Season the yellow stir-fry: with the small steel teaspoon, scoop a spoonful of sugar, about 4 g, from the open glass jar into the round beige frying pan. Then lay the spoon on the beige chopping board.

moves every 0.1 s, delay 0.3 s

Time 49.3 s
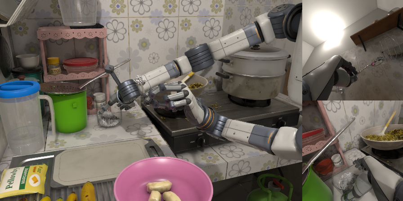C520 R464595493435567536547499588096t514490623i520605624m503597627r487595622l472597606e543543470 L502554401402502479497597525000t515460625i523446625m506447625r490457556l478459551e585563363

Rt502541502m500483499 Lt500489497i499505498m500505498
hold
hold
hold
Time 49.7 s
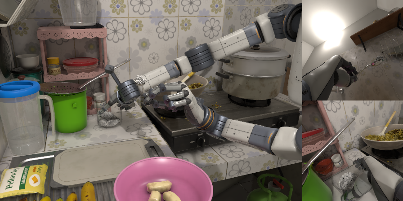C520 R464595493435567536547499588096t515490623i520605624m504597627r487595622l472597606e543543470 L502554401402502479497597525000t515460625i523446625m506447625r490457556l478459551e585563363

R500499500500500500500
hold
hold
Lm499507496
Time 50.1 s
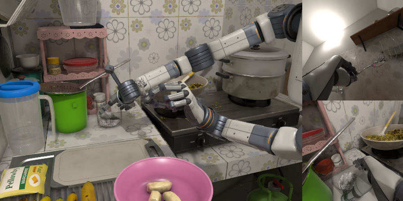C520 R464595493435567536547499588096t515490623i520605624m504597627r487595622l472597606e543543470 L502554401402502479497597525000t514460625i523447625m506447625r490457556l478459551e585563363

R500499500500500500500
hold
hold
hold
hold
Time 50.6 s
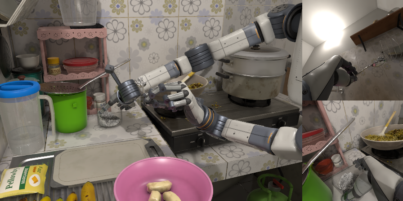C520 R464595492435567536547499588096t514490623i520605624m504597627r487595622l472597606e543543471 L502554401402502479497597525000t514460625i523447625m506447625r490457556l478459551e585563363

R500501500t501520503i500492502m500491500
Rt501500500i500499500m500499500r500499500
R500500500t500498500i500502499m500502500r500502500l500502499
Rt500496499i500505497m500504500r500505500l500503498
Rt500493497i500512493m500513496r500516497l500508495
Rt501485492i500518487m500519491r500525490l499518487
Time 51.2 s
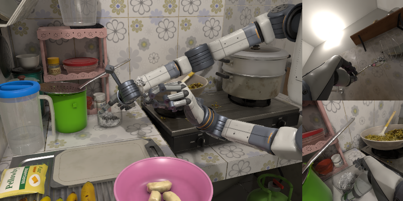C520 R464595492435567536547499588096t514489623i520605624m504598626r487595622l472597606e543543471 L502554401402502479497597525000t514460625i523447625m506447625r490457556l478459551e585563363

Rt500482488i501515490m500519490l499517488
Rt499490493i501505497r500512493l500511492
Rt498499498l500504496
Rt501503501i500498502 Lt502489496i499504499
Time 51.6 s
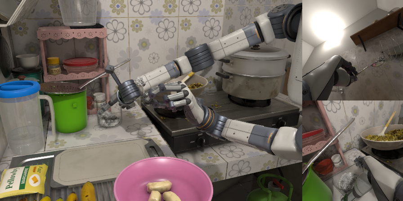C520 R464595493435567536547499588096t514476618i520619615m504614621r487615617l472610598e543543471 L502554401402502479497597525000t514460625i523447625m506447625r490457556l478459551e585563363

Rl500501499
hold
Rt501500500
hold
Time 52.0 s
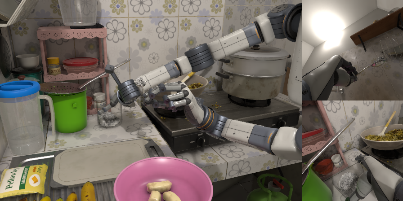C520 R464595493435567536547499588096t513471613i521621614m504622616r487622612l472616593e543543471 L502554401402502479497597525000t514460625i523447625m506447625r490457556l478459551e585563363

hold
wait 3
R501496499
R503490499499500500500
R504484498
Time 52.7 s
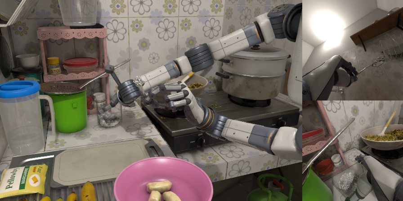C520 R464595493435567536547499588096t515472614i521621614m504622616r487622612l472618592e543543471 L502554401402502479497597525000t515460625i523447625m506447625r490457556l478459551e585563363

R506479496500498499500
R508474493502496498500
R511470492503494497500
R511469490503492495500
